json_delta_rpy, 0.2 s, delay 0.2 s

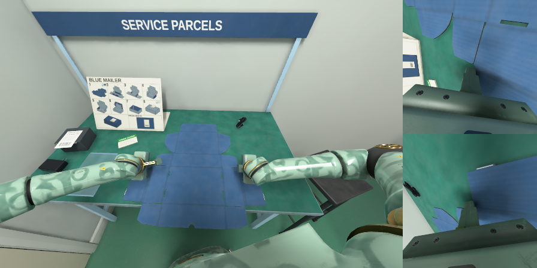R 402 -296 17, 52 -17 -84, -79 26 -55, 0. L 535 128 17, 53 -14 -84, -80 26 -55, 0. Base. Head -15 46. Camera 140 -21 585, 67 -18 -72, -26 -96 0

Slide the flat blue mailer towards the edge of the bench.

{"right": {"position": {"x": -9.0, "y": -2.7, "z": 12.8}, "rotation": {"roll": 4.8, "pitch": 2.5, "yaw": -4.5}}, "left": {"position": {"x": -39.6, "y": -5.2, "z": 15.0}, "rotation": {"roll": -2.7, "pitch": -2.8, "yaw": -1.8}, "grip": 0.12}}
